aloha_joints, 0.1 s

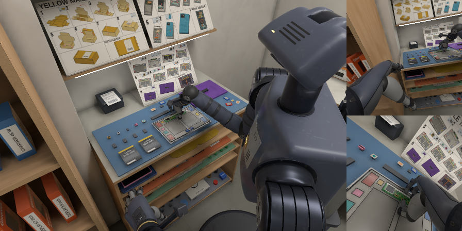R joints -1 17 16 119 0 -91 32, 443 -410 20, 0 5 -100, 74 -68 -4, 10, tips 18 29 106, 18 64 108, 6 45 63, -10 43 56, -22 42 50. L joints -4 33 5 134 71 -71 5, 391 145 145, -3 -56 -83, -84 46 -28, 96, tips 15 12 123, 21 -106 124, 4 -106 125, -13 -107 122, -28 -104 102. Torso joints 687. Camera 219 468 817, 20 -73 -66, -97 -23 -4
[-0.074, 0.569, 0.080, 2.340, 1.240, -1.244, 0.095, 1.00, 0.015, 0.012, 0.123, 0.021, -0.106, 0.124, 0.004, -0.106, 0.125, -0.013, -0.107, 0.122, -0.028, -0.104, 0.102, -0.011, 0.289, 0.278, 2.075, 0.008, -1.594, 0.552, 0.11, 0.018, 0.029, 0.106, 0.018, 0.064, 0.108, 0.006, 0.045, 0.063, -0.010, 0.043, 0.056, -0.022, 0.042, 0.050, 0.687]

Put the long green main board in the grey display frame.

[-0.069, 0.569, 0.076, 2.337, 1.238, -1.246, 0.098, 1.00, 0.015, 0.012, 0.123, 0.021, -0.106, 0.124, 0.004, -0.106, 0.125, -0.013, -0.107, 0.122, -0.028, -0.104, 0.102, -0.004, 0.290, 0.283, 2.056, 0.018, -1.586, 0.549, 0.00, 0.018, 0.033, 0.104, 0.019, 0.058, 0.105, 0.006, 0.045, 0.063, -0.010, 0.044, 0.055, -0.021, 0.042, 0.050, 0.686]
